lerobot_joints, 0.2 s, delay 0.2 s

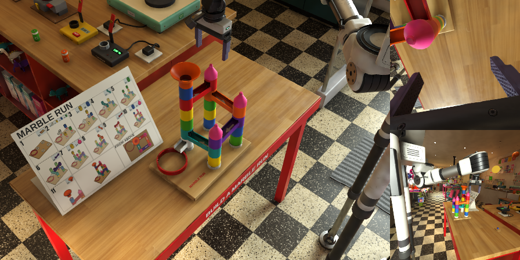R joints 56 105 -83 106 -74 92 -26, 714 -11 315, 0 0 -100, 97 -23 0, 97. Torso joints 674. Base. Camera 257 980 1145, 31 -59 -74, -89 -46 0
{"j1.pos": 56.4, "j2.pos": 105.1, "j3.pos": -82.8, "j4.pos": 106.1, "j5.pos": -73.7, "j6.pos": 92.4, "j7.pos": -25.7, "grip.pos": 89, "t1.pos": 673.6, "forward.pos": 0.0, "left.pos": 0.0, "turn_left.pos": 0.0}

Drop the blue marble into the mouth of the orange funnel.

{"j1.pos": 61.1, "j2.pos": 100.3, "j3.pos": -88.0, "j4.pos": 95.0, "j5.pos": -79.9, "j6.pos": 91.0, "j7.pos": -42.6, "grip.pos": 89, "t1.pos": 673.6, "forward.pos": -0.1, "left.pos": 0.0, "turn_left.pos": 0.0}
